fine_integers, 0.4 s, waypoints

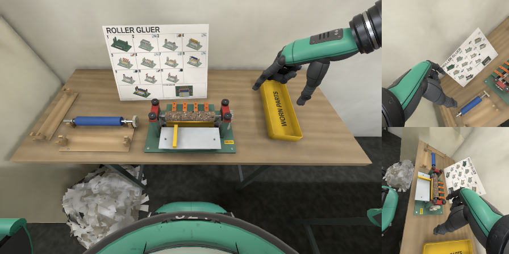R 374 -203 1063, 1 1 -100, 47 88 1, 60, tips 15 -4 125, 16 97 126, 6 44 75, -10 40 66, -22 39 59. L 494 284 1247, 0 1 -100, -98 17 0, 57, tips 15 4 125, 15 -92 126, 6 -44 74, -10 -40 66, -21 -40 60. Base. Head 0 50. Camera 122 0 1298, 55 0 -83, 0 -100 0
37407,-20256,106298,7576,30450,118,5976,1531,-423,12486,1552,9730,12570,569,4377,7450,-1003,4037,6591,-2156,3892,5948,49380,28423,124711,-20150,24020,136,5685,1533,424,12485,1510,-9172,12565,621,-4351,7445,-1004,-4028,6623,-2124,-3952,5992,0,0,0,24,8783

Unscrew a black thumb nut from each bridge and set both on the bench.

38071,-18979,104501,7752,30418,92,3323,1532,1493,12441,1556,7704,12522,598,4358,7512,-1027,4028,6650,-2124,3863,6007,49528,31288,114780,-16230,26857,32,3146,1531,-1391,12440,1510,-7304,12550,640,-4401,7458,-1007,-4033,6604,-2129,-3915,6046,-8,16,1,28,8774
